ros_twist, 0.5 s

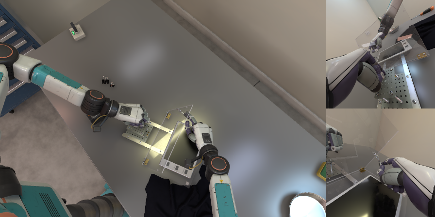R 538 -28 50, -10 57 -82, 70 62 35, 0, tips 33 78 94, 28 114 114, 5 29 74, -8 26 68, -19 29 65. L 410 99 70, 17 -30 -94, -66 67 -33, 0, tips 21 -44 80, 20 -40 115, 6 -36 87, -9 -31 78, -20 -32 71. Camera 362 -181 886, 18 32 -93, 76 -64 -8

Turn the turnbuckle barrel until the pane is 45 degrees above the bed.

right_twist: {linear: {x: -0.012, y: -0.027, z: 0.016}, angular: {x: 0.00, y: 0.00, z: 0.00}}
right_gripper: {position: 0.000}
right_thumb: {thumb_x: 0.000, thumb_y: 0.000, thumb_z: 0.000}
right_index: {index_x: 0.001, index_y: 0.000, index_z: 0.000}
right_middle: {middle_x: 0.000, middle_y: 0.000, middle_z: 0.000}
right_ring: {ring_x: 0.000, ring_y: 0.000, ring_z: 0.000}
right_little: {little_x: 0.000, little_y: 0.000, little_z: 0.000}
left_twist: {linear: {x: 0.000, y: 0.000, z: 0.000}, angular: {x: 0.00, y: 0.00, z: 0.00}}
left_gripper: {position: 0.000}
left_thumb: {thumb_x: 0.000, thumb_y: 0.000, thumb_z: 0.000}
left_index: {index_x: 0.000, index_y: -0.002, index_z: 0.000}
left_middle: {middle_x: 0.000, middle_y: 0.000, middle_z: 0.000}
left_ring: {ring_x: 0.000, ring_y: 0.000, ring_z: 0.000}
left_little: {little_x: 0.000, little_y: 0.000, little_z: 0.000}
